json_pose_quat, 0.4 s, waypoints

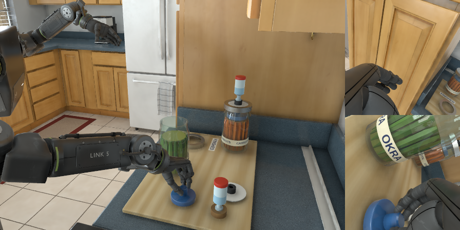R 537 -376 49, 34 -24 -91, 74 66 10, 16, tips 12 26 105, 20 55 105, 5 55 105, -8 34 53, -17 33 48. L 435 248 360, 19 -78 -60, -94 -33 13, 81, tips 13 10 103, 18 -89 104, 3 -89 105, -11 -90 102, -24 -88 86. Base. Camera 322 -952 509, 29 88 -38, 95 -31 0
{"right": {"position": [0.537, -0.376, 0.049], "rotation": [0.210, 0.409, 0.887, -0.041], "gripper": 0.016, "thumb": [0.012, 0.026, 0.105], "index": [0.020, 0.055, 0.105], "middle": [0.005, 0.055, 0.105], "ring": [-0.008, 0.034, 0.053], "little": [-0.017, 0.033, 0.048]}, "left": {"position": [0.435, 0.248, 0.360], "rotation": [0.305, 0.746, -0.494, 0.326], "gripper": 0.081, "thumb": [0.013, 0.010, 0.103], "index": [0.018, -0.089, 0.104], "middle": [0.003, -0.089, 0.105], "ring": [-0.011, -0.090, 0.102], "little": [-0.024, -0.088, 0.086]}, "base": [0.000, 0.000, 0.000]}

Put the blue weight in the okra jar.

{"right": {"position": [0.537, -0.376, 0.109], "gripper": 0.002, "thumb": [0.013, 0.035, 0.102], "index": [0.019, 0.051, 0.104], "middle": [0.005, 0.052, 0.104], "ring": [-0.008, 0.034, 0.051], "little": [-0.017, 0.033, 0.045]}, "left": {"position": [0.436, 0.249, 0.360], "rotation": [0.305, 0.745, -0.495, 0.327]}, "base": [0.000, 0.000, 0.001]}
